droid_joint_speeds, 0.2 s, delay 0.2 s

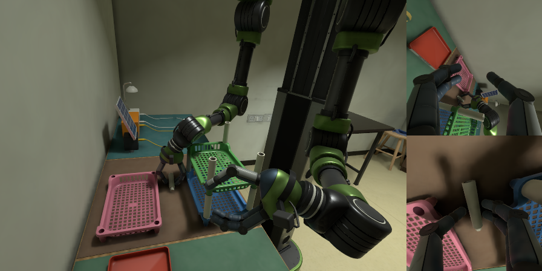R joints -25 1 91 -31 -66 -124, 500 -76 20, 1 3 -100, -92 40 0, 28, tips 0 -23 145, 12 22 146, -12 22 147. L joints 38 3 94 108 -86 81, 564 307 261, 73 -59 -35, 9 -42 90, 45, tips 0 31 145, 12 -31 146, -12 -31 146. Torso joints 704. Base. Camera 752 547 538, -48 -77 -42, -87 50 7

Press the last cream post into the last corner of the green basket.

[0.00, 0.00, 0.00, 0.00, 0.00, 0.00, 0.88, 0.000, 0.012, 0.000, 0.000, -0.014, 0.000, 0.000, -0.016, 0.000, 0.00, 0.00, 0.00, 0.00, 0.00, 0.00, 0.64, 0.000, 0.000, 0.000, 0.000, 0.000, 0.000, 0.000, 0.000, 0.000, 0.000, 0.000, 0.000, 0.00]
